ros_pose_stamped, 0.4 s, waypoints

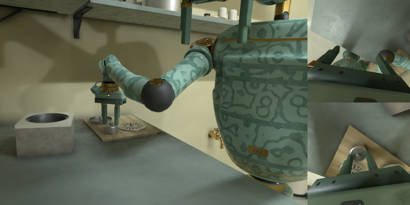R 322 -499 876, -1 0 -100, 46 -89 0, 38. L 434 -35 1164, 0 0 -100, 0 -100 0, 110. Camera 852 192 1116, -73 -65 -18, -67 74 4
right_pose: {position: {x: 0.3223, y: -0.4989, z: 0.8761}, orientation: {x: 0.971, y: 0.239, z: -0.004, w: 0.001}}
right_gripper: {position: 0.0380}
left_pose: {position: {x: 0.4337, y: -0.0345, z: 1.1640}, orientation: {x: 1.000, y: 0.001, z: 0.000, w: 0.000}}
left_gripper: {position: 0.1100}

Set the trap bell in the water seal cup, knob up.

right_pose: {position: {x: 0.3221, y: -0.4992, z: 0.8759}, orientation: {x: 0.971, y: 0.239, z: -0.004, w: 0.004}}
right_gripper: {position: 0.0000}
left_pose: {position: {x: 0.4336, y: -0.0346, z: 1.1639}, orientation: {x: 1.000, y: 0.001, z: 0.000, w: 0.000}}
